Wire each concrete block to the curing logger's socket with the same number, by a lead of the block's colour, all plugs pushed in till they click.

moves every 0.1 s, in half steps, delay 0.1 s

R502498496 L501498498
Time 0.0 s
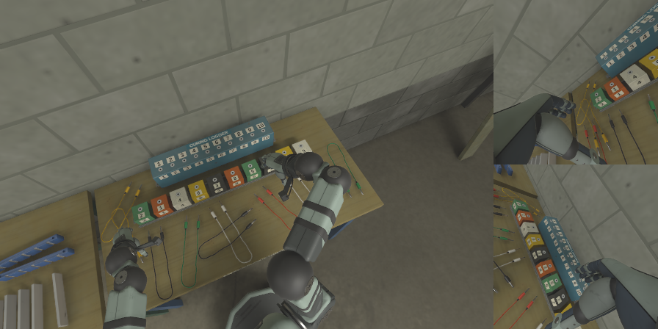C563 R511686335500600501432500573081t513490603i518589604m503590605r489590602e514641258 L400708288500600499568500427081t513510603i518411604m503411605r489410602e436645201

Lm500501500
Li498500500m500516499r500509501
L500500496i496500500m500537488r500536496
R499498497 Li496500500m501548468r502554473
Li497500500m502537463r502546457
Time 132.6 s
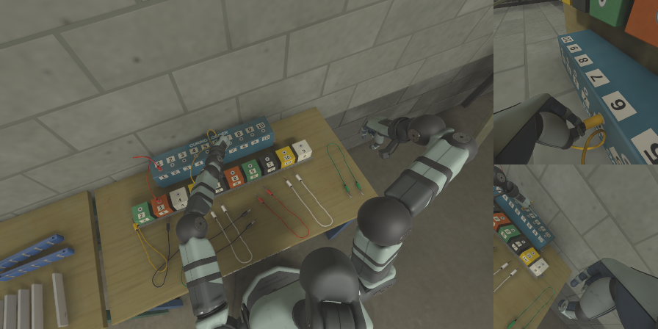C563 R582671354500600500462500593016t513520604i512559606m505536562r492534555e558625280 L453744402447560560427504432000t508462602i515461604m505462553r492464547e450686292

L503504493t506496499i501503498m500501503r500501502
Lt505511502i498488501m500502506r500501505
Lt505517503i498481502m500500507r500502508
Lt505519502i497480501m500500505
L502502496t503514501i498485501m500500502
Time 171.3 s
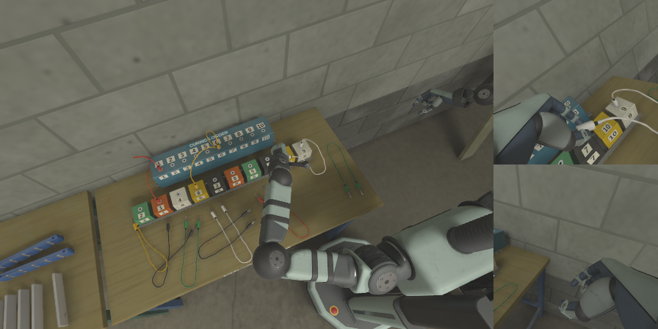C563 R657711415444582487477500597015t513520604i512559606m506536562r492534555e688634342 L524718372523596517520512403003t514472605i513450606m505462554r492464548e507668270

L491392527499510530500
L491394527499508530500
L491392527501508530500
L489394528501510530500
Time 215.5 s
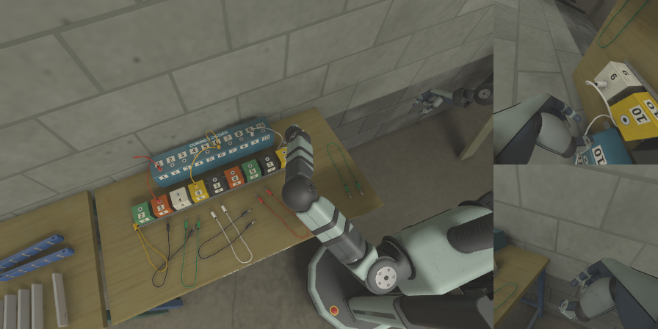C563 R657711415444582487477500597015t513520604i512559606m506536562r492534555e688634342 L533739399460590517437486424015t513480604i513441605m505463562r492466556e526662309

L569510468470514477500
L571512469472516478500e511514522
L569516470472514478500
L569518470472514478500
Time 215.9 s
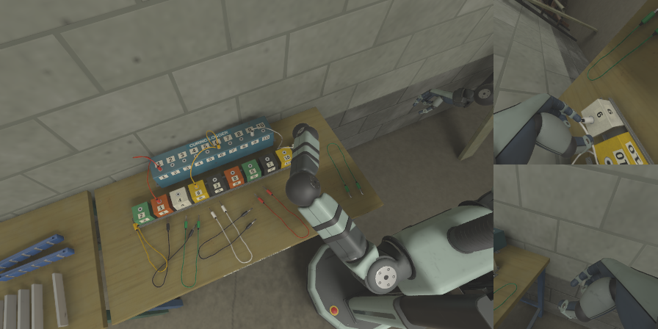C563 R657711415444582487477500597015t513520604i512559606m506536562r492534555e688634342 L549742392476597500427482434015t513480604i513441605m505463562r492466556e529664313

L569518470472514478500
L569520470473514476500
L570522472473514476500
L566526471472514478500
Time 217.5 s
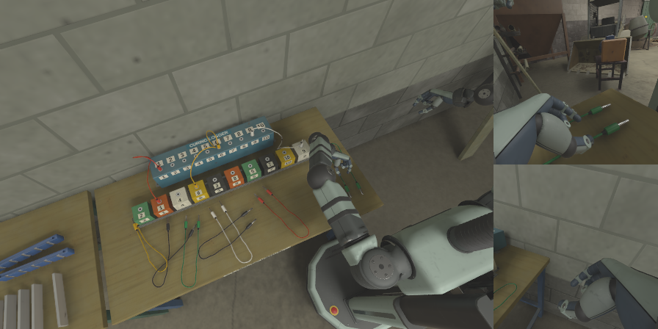C563 R657711415444582487477500597015t513520604i512559606m506536562r492534555e688633342 L592769372518574435403500474015t513480604i513441605m505463562r492466556e550698335

hold
hold
hold
L504504476
L510510454
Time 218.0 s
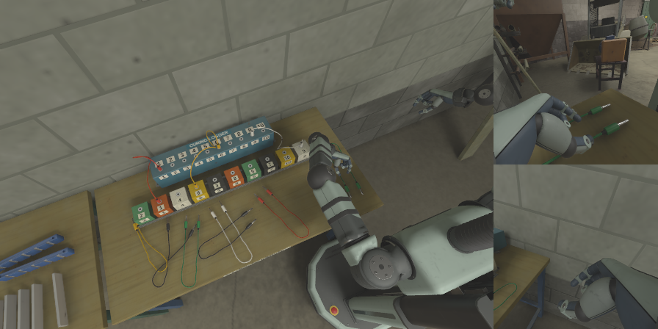C563 R657711416444582487477500597015t513520604i512559606m506536562r492534555e688633342 L593769371517574435403500474015t513480604i513441605m505463562r492466556e549697335

L512518444500502500500
L512522451
L510530461500504500500
L507532473
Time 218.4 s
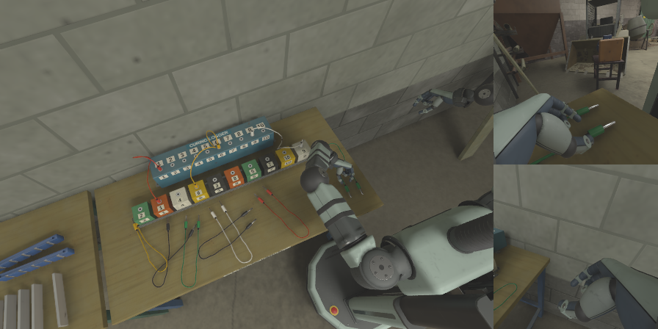C563 R657711415444582487477500597015t513520604i512559606m506536562r492534555e688633342 L595773362517574435403500475015t513480604i513441605m505463562r492466556e543697332

L503528482
L500522489500502500500
L500512494
hold
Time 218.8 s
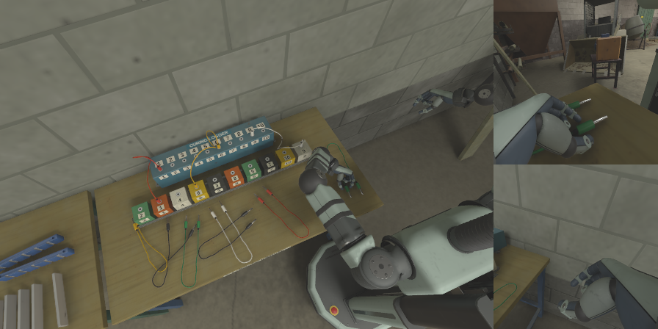C563 R657711415444582487477500597015t513520604i512559606m506536562r492534555e688633342 L595778359515574435403500477015t514480604i513441605m505463562r492466556e543700332

L500502496t499497500i500503500r500500499
Lt499492498i500508498m500500498r500500498
Lt500486497i501513497m500500497
L499504497t500486496i502514496r500500497
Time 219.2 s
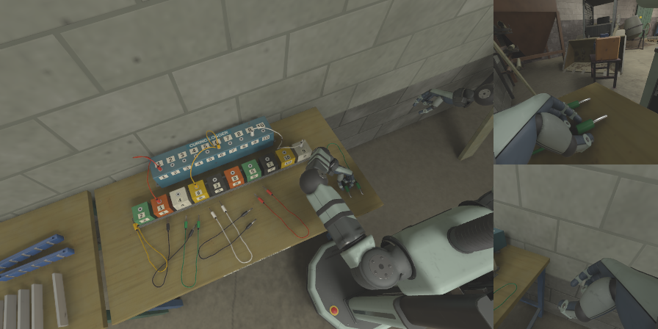C563 R657711415444582487477500597015t513520604i512559606m506536562r492534555e688634342 L595779359515574435403500477004t514473603i514449604m505463560r492466554e543700332

Lm500500497
Lt499493498i501507498m500500497r500500498
L499500497t499492498i501508498r500500498
Lm500500497r500500498
Lt499490497i501509497r500500498
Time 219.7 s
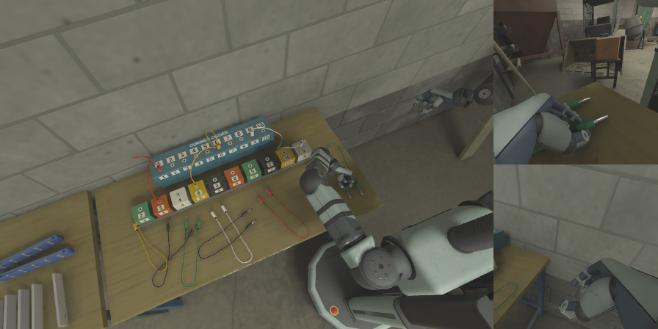C563 R657711415444582487477500597015t513520604i512559606m506536562r492534555e688634342 L595779359515574435403500477002t515472603i514450604m505463556r492466551e544700332

L499500497i501510497m500500498r500500498
Lm500500498r500500498
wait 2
L499490497t500486496i502513495m500499499r500499499
L499476497t500482494i502517493
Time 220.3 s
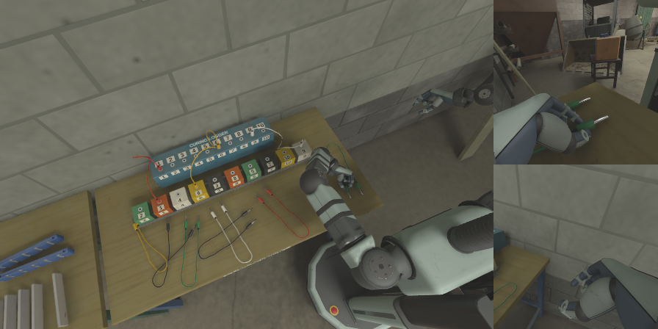C563 R657711415444582487477500597015t513520604i512559606m506536562r492534555e688634342 L595778359515574435403500477002t514471603i515450604m505463553r492465548e543699332

L499458497t501485495i502515494m500499499
L500446496t501492498i501509497r499499499
L500434496t501494499i501507498
L499422497501498498500t501494498e479462487
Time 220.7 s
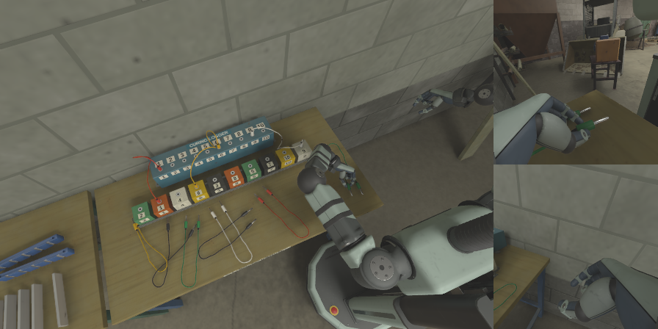C563 R657711415444582487477500597015t513520604i512559606m506536562r492534555e688634342 L596768359515574435403500477003t514472604i514450605m505462553r491464547e540692331

L499406497503496499500e473458480
L498396495504494500500t500491497i501509497e470448473
L498390495506490500500
L498390495506486500500
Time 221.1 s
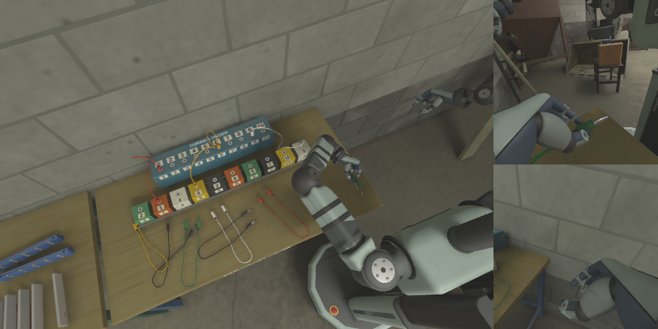C563 R657711415444582487477500597015t513520604i512559606m506536562r492534555e688633342 L595747359519576438404501472003t513472604i513450605m505462553r491464547e533681324

L498390495509482499500t501492498
L497392492509478499500
L497390492511476500500
L497392492513476499500
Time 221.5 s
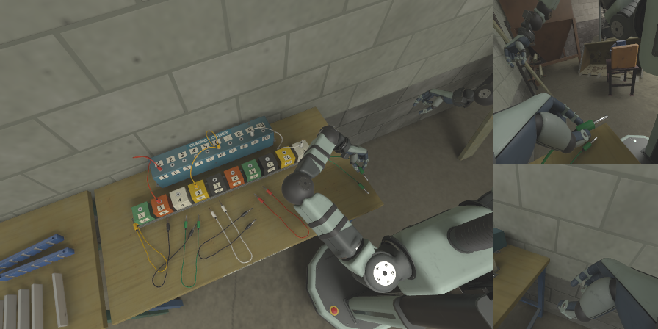C563 R657711415444582487477500597015t513520604i512559606m506536562r492534555e688633342 L595724358527580447409503458003t514472604i513450605m505462553r491464547e525672314

L498392495513474499500e470474451
L498394495513472499500e476476453
L499396493513472501500e482472454
L499396493513472499500
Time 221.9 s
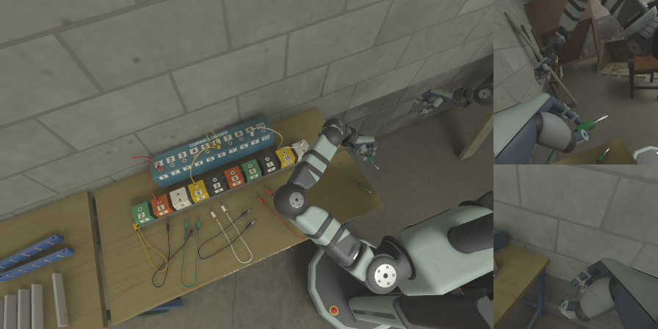C563 R657711415444582487477500597015t513520604i512559606m506536562r492534555e688633342 L595702358536585462420508441003t514472604i513450605m505462553r491464547e519666303

L499396493513474499500
L497394490513474499500
L494394489513474501500
L488396487513476501500
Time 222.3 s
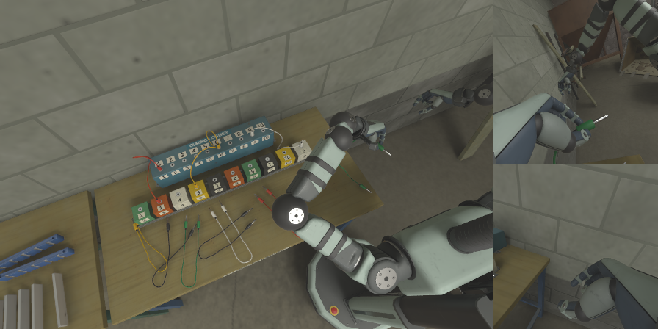C563 R657711415444582487477500597015t513520604i512559606m506536562r492534555e688634342 L594680358543588478432514428003t514472604i513450605m505462553r491464547e519658293

L479396483513478501500
L470400477511480500500e507470462
L457408467509484499500
L444420462506488500500
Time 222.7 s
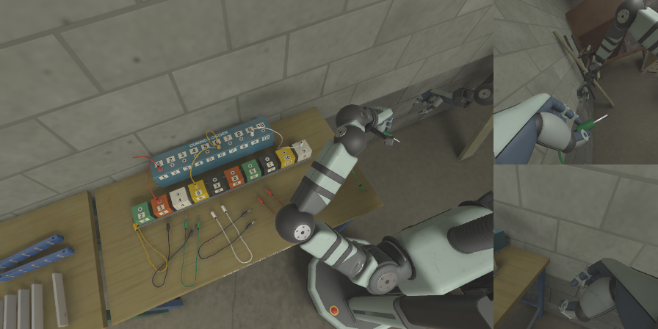C563 R657711415444582487477500597015t513520604i512559606m506536562r492534555e688634342 L588659354545589491444521420003t514472604i513450605m505462553r491464547e520651284

L429442458504492500500
L420464457503494499500
L428488464
L446500474
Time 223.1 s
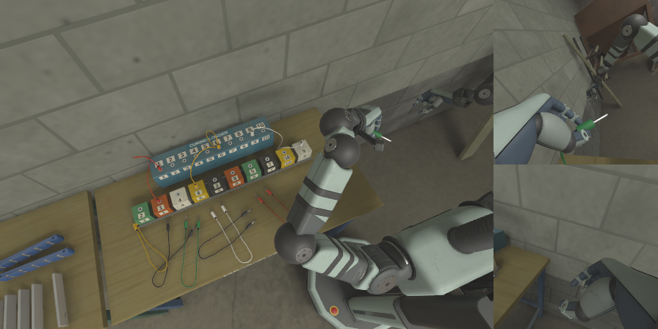C563 R657711415444582487477500597015t513520604i512559606m506536562r492534555e688634342 L571650346546589496448523418003t514472604i513450605m505462553r491464547e518651273

L471502486
hold
hold
hold
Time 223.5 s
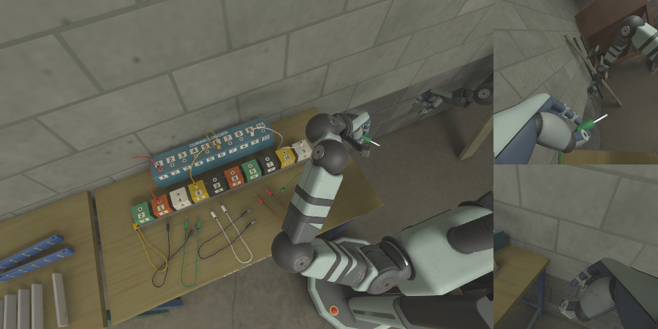C563 R657711415444582487477500597015t513520604i512559606m506536562r492534555e688634342 L569651345545589495448522418003t514472604i513450605m505462553r491464547e517651271

hold
hold
hold
L488520497500500504500
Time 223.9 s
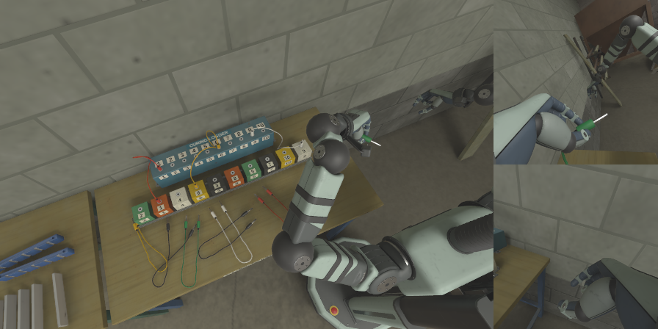C563 R657711415444582487477500597015t513520604i512559606m506536562r492534555e688634342 L569651345545589495448522418003t514472604i513450605m505462553r491464547e517651271

L473542498501500507500
L461566499502498512500
L457582504501496518500
L460590507504494523500e484524491
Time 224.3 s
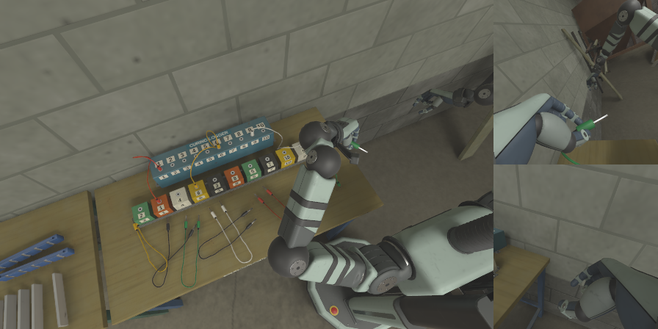C563 R657711415444582487477500597015t513520604i512559606m506536562r492534555e688634342 L562664345538593496447518417003t514472604i513450605m505462553r491464547e514655268

L465592512506494528500e486522497
L463588515506496533500
L459584520506498533500
L453580526509502532500
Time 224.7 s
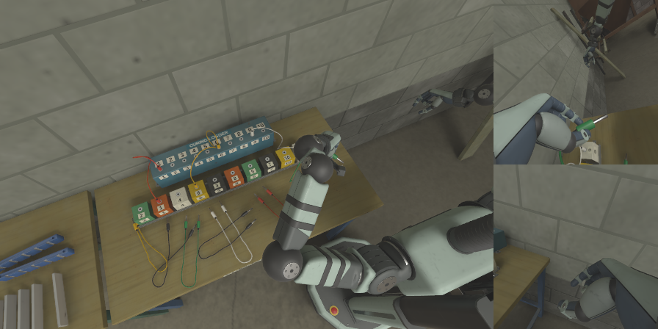C563 R657711415444582487477500597015t513520604i512559606m506536562r492534555e688634342 L553683349516599501446510416003t514472604i513450605m505462553r491464547e512659267

L446574527509504532500
L438568531509504532500
L434562534509506532500
L429554536511508531500
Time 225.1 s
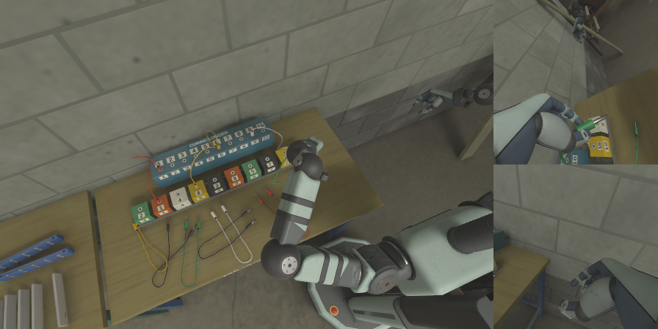C563 R657711415444582487477500597015t513520604i512559606m506536562r492534555e688634342 L537700357491599508441501419003t514472604i513450605m505462553r491464547e511661269

L425548536512508529500t501489497i502511497
L422544537515508528500t501487496i502513496
L420540537516508528500t502485494i503515494
L418538536519506527500t502483494i503517493
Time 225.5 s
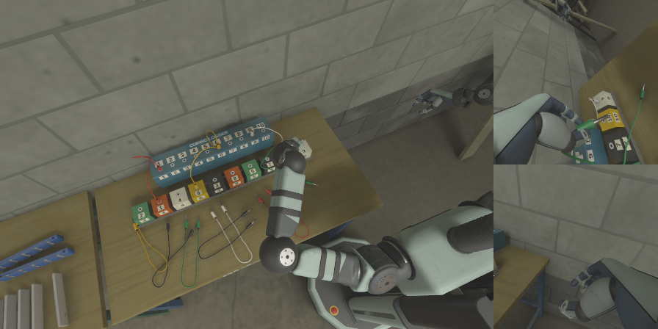C563 R657711415444582487477500597015t513520604i512559606m506536562r492534555e688634342 L522708364475595517437497423002t514471604i513450605m505462553r491464547e510663271

L420538537520504525500t502481492i503519491
L420542537522504526500t502480492i503520491e484536507
L423548535524502525500i502521490
L429556531525500523500t504480492
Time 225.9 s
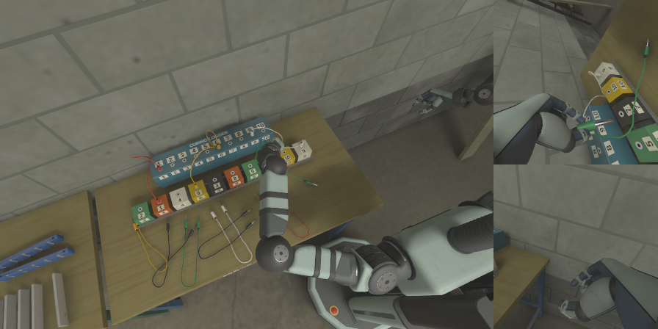C563 R657711415444582487477500597015t513520604i512559606m506536562r492534555e688633342 L502719374457584534435497424002t512471604i514451605m505462553r491464547e507670272

L437562528526498521500
L444570525528496520500
L455580520528494520500
L471582514524494516500
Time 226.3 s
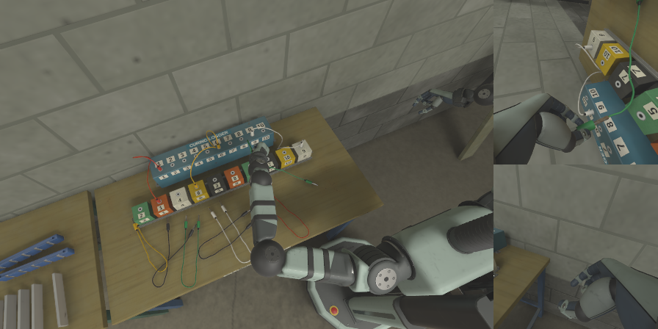C563 R657711415444582487477500597015t513520604i512559606m506536562r492534555e688633342 L491732379446571545437501422002t514471604i513451605m505462553r491464547e504680270

L482580508515494511500
L494562504509498504500t503482493i503516493r500499500
L500544500t502488496i502510496
L503524499502500501500t502491497i501508497
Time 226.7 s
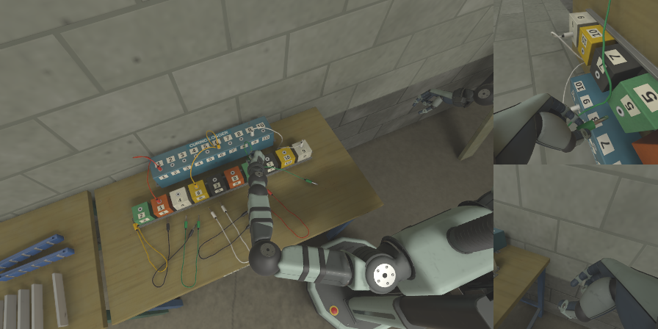C563 R657711415444582487477500597015t513520604i512559606m506536562r492534555e688633342 L488747380441565549439504421002t515471604i514451605m505462553r491463547e503686272

hold
hold
Lt500491497
hold
